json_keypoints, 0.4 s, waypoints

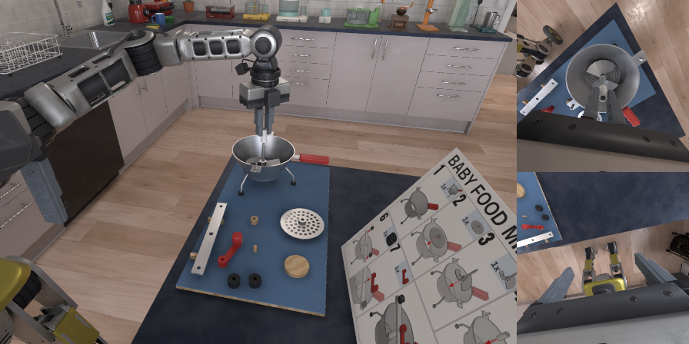R 331 -80 1222, 0 0 -100, 0 -100 0, 110. L 461 491 1075, 0 0 -100, 78 63 0, 15. Base. Camera 574 -219 1438, -14 81 -57, 98 18 2
{"right": {"points": [331.3, -80.6, 1342.1, 331.3, -15.4, 1222.2, 331.4, -145.4, 1222.1]}, "left": {"points": [461.4, 491.2, 1195.0, 474.7, 501.9, 1075.0, 447.7, 480.3, 1075.0]}, "base": [0.0, 0.0, 0.000]}

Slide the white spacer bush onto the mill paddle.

{"right": {"points": [331.6, -80.6, 1341.7, 331.6, -15.5, 1221.8, 331.6, -145.5, 1221.7]}, "left": {"points": [461.6, 490.8, 1181.4, 469.3, 497.0, 1061.4, 453.7, 484.5, 1061.4]}, "base": [-0.1, 0.0, 0.000]}
